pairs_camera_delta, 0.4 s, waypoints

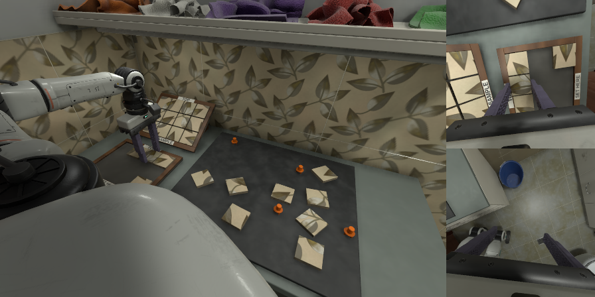R 477 306 24, 0 79 62, 56 51 -65, 128. L -256 17 705, 0 79 61, -44 55 -71, 55. Base. Head 56 38. Camera 475, 0 -79 -62

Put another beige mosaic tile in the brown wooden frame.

L: position x=+0 y=+1 z=+1 rotation rx=+0.1 ry=+0.3 rz=+0.4 grip=+15 | base forward=+0 left=+0 turn_left=+0.0
